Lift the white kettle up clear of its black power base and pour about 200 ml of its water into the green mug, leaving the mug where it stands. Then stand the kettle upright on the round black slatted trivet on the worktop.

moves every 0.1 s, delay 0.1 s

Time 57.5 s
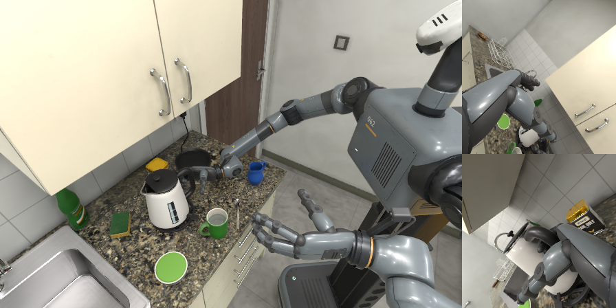C541 R458682410454501411411500546072t521477618i525559604m506572611r485569606e567641477 L524602324445503583583499555096t517513622i529394624m506393625r482393621e644643271

Rt499499500i499492501m500492503r501493503
Ri499492501m500492503r501493503
Ri499492500m500492502r501492502
Ri499492500m500492502r501492502
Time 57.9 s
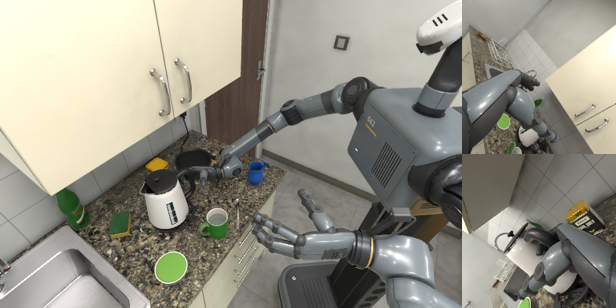C541 R458682410454501411411500546061t521482620i524551606m506568616r486565611e567641477 L524602324445503583583499555096t517513622i529394624m506393625r482393621e644643271

Rt500498499i499492500m500492502r501492502
Ri499492499m500492501r501492501
Ri499493499m500491500r501492501
Ri500496501m500490498r501492501
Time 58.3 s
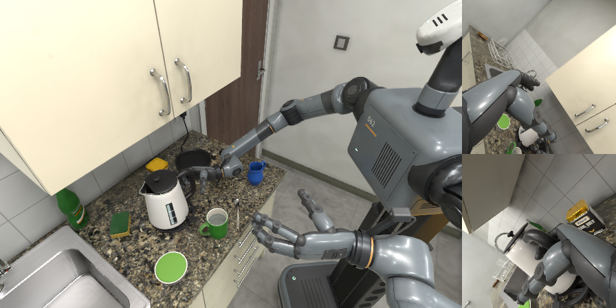C541 R458682410454501411411500546056t520477618i523542606m506559619r486556614e567641477 L524602324445502583583499555096t517513622i529394624m506393625r482393621e644643271

Ri500499503m500489497r501493500
Ri500501504
Ri500502504
Ri500503504
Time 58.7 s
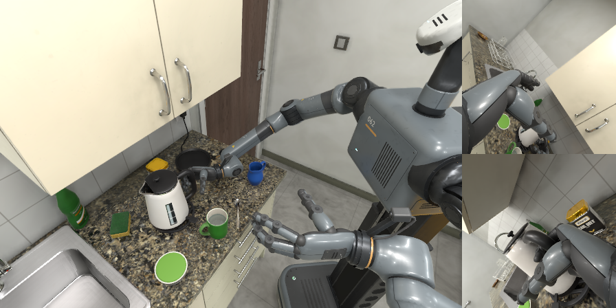C541 R458682410454501411411500546049t520477618i523538609m506546616r487547614e567641477 L524602324445502583583499555096t517513622i529394624m506393625r482393621e644643271

Ri500503504
Ri500503504
Ri500503504
R500500501i500503504
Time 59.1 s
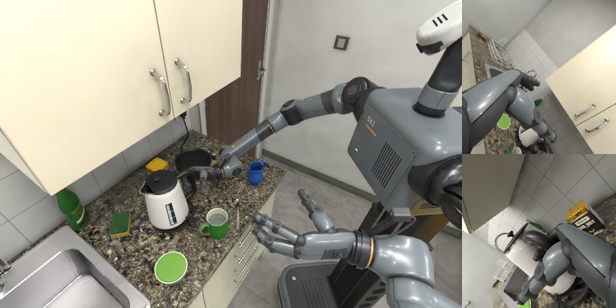C541 R458682410454501411411500546050t520477618i523542614m506545616r487546614e567641477 L524602324445502583583499555096t517513622i529394624m506393625r482393621e644643271

R499500503500500499500i500503504
R499500505i500504503
R499501507501500499500i500503503
R499501509501499499500
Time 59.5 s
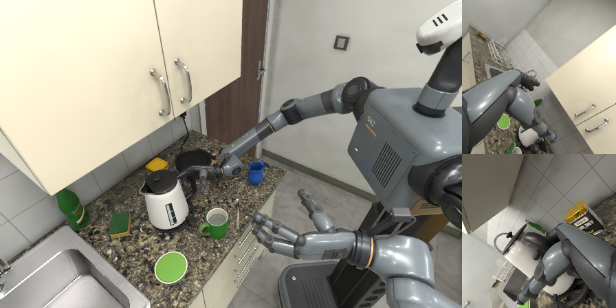C541 R457682411454502411411501546052t520477618i524546619m506545616r487546614e566640478 L524602324445502583583499555096t517513622i529394624m506393625r482393621e644643271

R498500510500499498500i500501501
R498500511500498498500
R499501511501496499500
R498500511501495499500
